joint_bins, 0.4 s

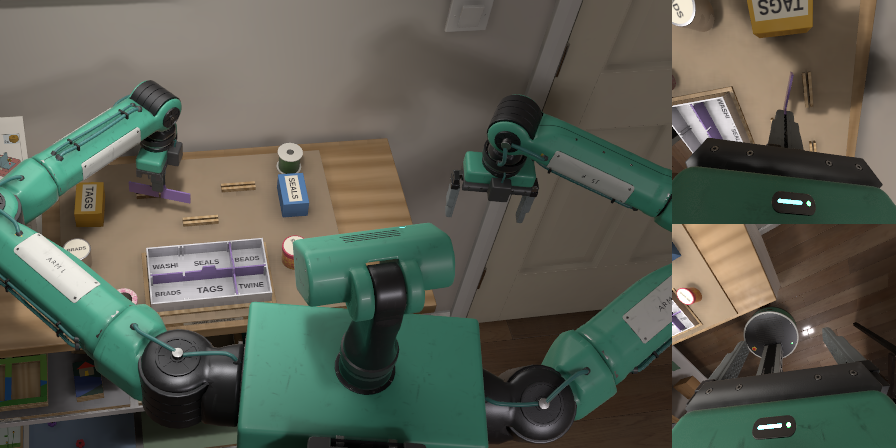R joints 118 52 -93 120 -65 98 -110, 452 -216 304, 0 0 -100, 0 -100 0, 110. L joints 90 56 -93 93 89 -87 119, 623 362 103, 0 1 -100, 99 -15 0, 2. Torso joints 633. Base. Camera -623 136 1570, 63 -6 -78, 3 -99 10

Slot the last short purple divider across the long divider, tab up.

128 128 128 128 128 128 128 255 126 138 130 156 127 126 88 0 128 128 128 128
